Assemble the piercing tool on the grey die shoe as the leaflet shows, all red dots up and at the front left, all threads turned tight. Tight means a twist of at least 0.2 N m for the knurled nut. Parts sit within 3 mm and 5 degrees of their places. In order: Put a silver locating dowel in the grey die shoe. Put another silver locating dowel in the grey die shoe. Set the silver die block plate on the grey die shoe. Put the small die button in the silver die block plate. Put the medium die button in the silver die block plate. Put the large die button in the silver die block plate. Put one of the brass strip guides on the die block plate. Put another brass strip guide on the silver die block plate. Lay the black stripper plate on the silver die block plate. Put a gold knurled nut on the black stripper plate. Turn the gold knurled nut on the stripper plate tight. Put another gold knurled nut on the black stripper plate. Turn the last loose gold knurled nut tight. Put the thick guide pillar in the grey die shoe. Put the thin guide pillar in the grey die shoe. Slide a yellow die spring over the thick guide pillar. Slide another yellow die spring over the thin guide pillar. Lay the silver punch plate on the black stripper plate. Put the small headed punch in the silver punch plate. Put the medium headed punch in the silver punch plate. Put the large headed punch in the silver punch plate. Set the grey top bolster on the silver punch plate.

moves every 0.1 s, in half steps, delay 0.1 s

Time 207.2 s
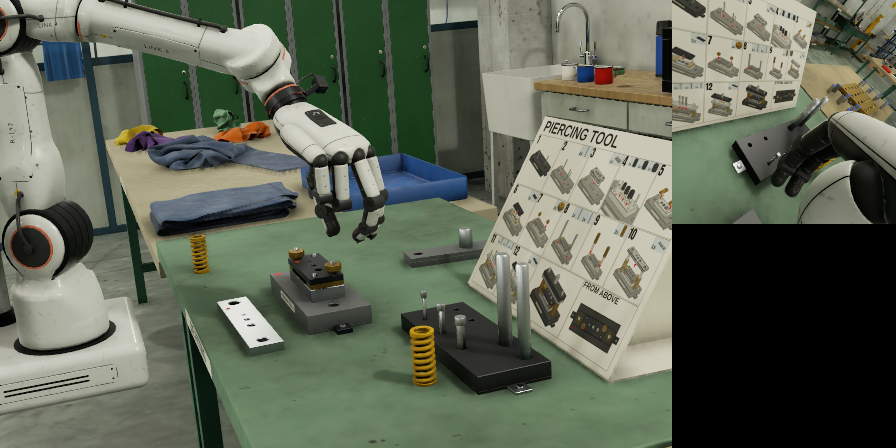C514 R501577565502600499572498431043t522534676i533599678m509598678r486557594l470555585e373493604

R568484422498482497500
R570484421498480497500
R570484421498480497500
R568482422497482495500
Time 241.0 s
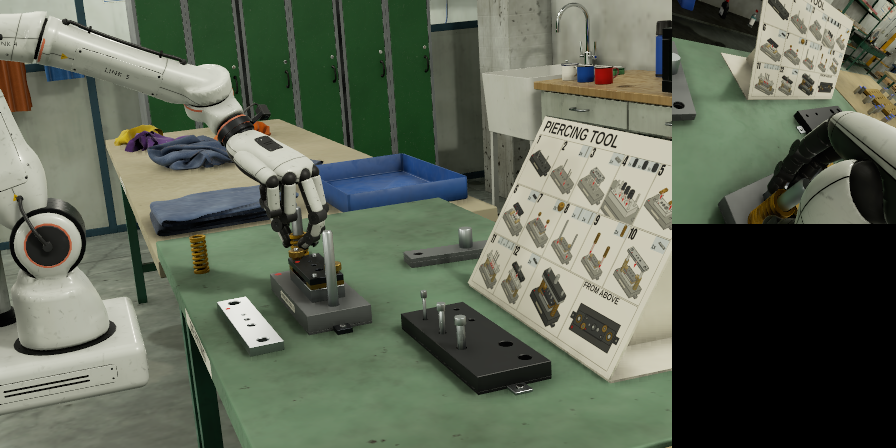C514 R478591608507600499578494438022t521544676i534587678m509588677r486561579l469559572e350496598

R500496500t500498500i500502500m500502500
R502494499t500498500i500502500m500502500
R502484499t500494500i500507500m500506500r500499502l500499502
R500470500t500489500i500512500m500511500r500496504
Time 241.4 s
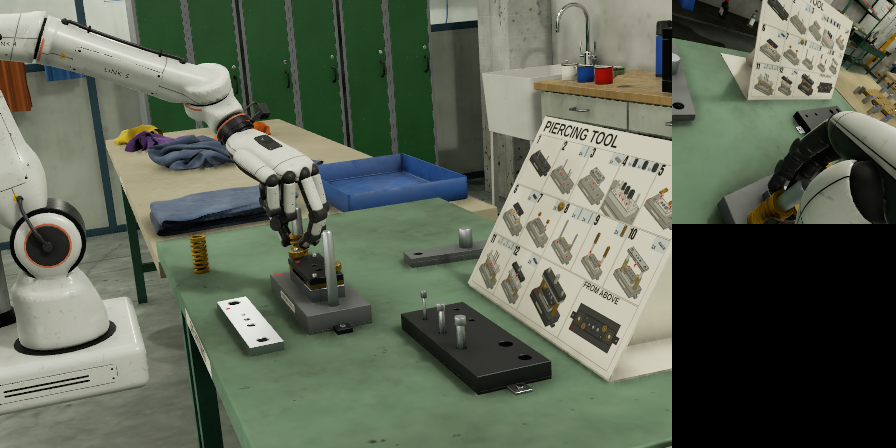C514 R478590608507600499578494438027t521541676i534590678m509590677r486561579l469559572e350496597

R499448503t500487500i500514500m500514500r500497508l501497507
R497430507i500510500r500499506l501499504
R489416521500502500500r500500504l501498507
R480416540499504503500r500500503l501499506
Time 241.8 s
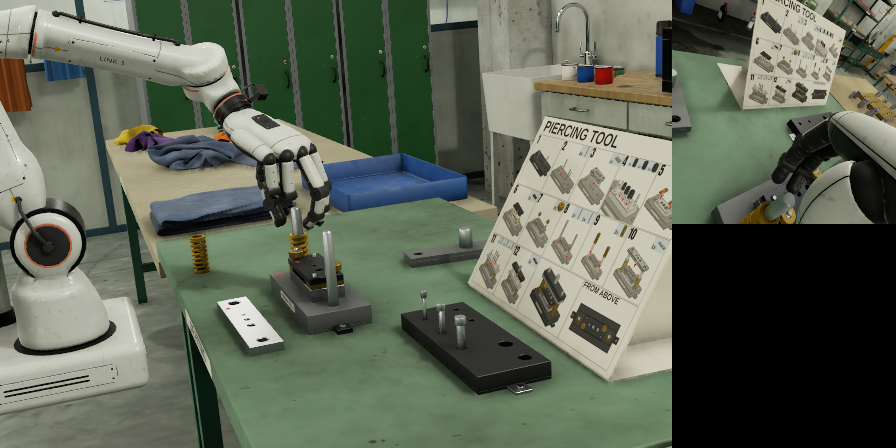C514 R478580608507600499578494438055t521528676i534604678m509604677r486557587l469557578e347497596

R470438567499506503500r500500503
R461464586499506503500r500500503
R450490592500506504500r500500503l500500501
R441508589501506506500r500500503
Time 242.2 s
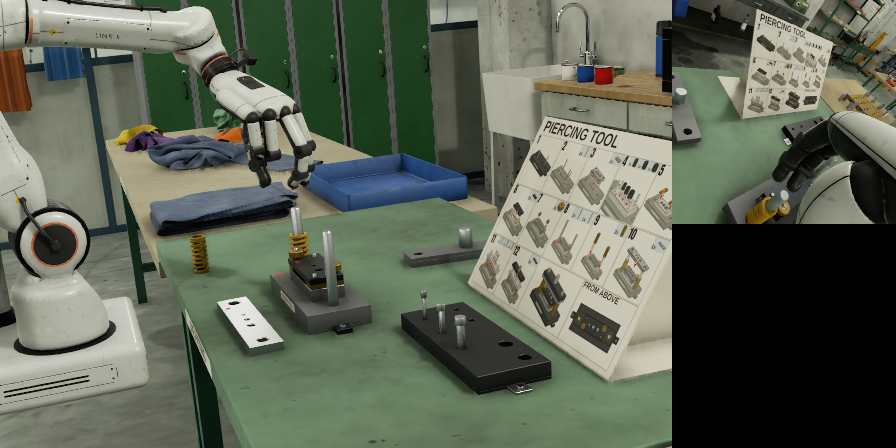C514 R471566622507600498575493434058t521527676i534606678m509606677r486557591l470556584e348498590

R429522580501508506500
R419530567501508506500
R413540549501506506500
R409546538501506506500
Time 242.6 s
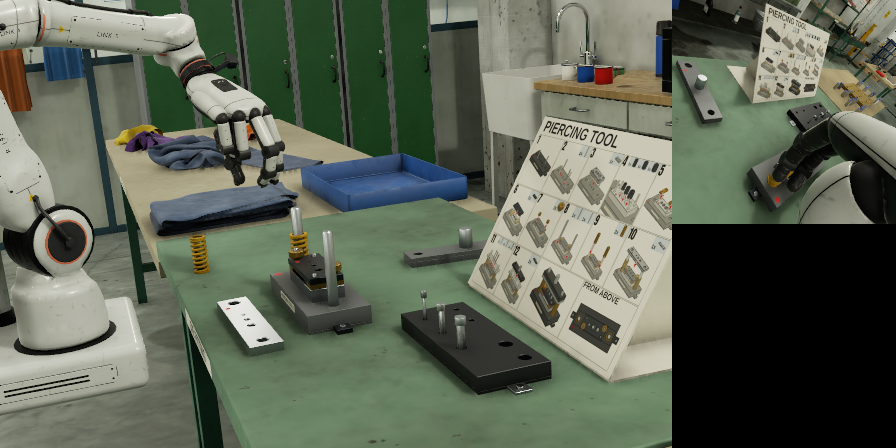C514 R456569639506600497571494430058t521527676i534606678m509606677r486557593l469556584e355497584

R407550527501506506500
R408552522501506506500
R424554517501506506500
R444552512501504506500
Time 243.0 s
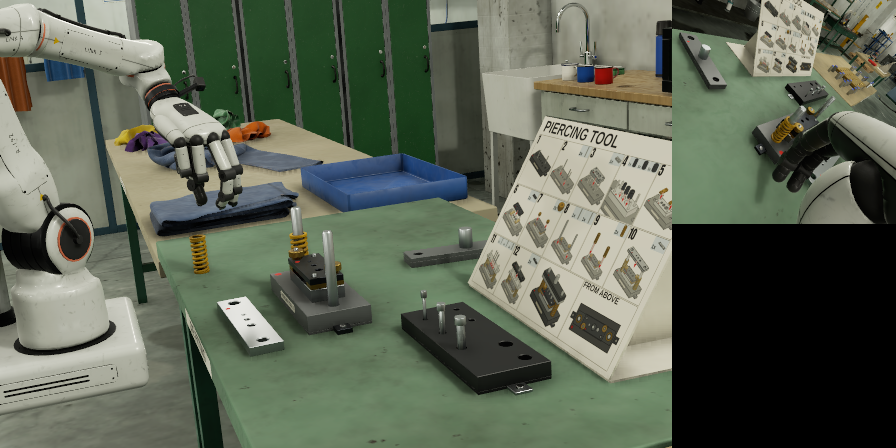C514 R436579646505600497567494426058t521527676i534606678m509606677r486557593l469556584e361498579

R469546507
R489534502
R499518498
hold
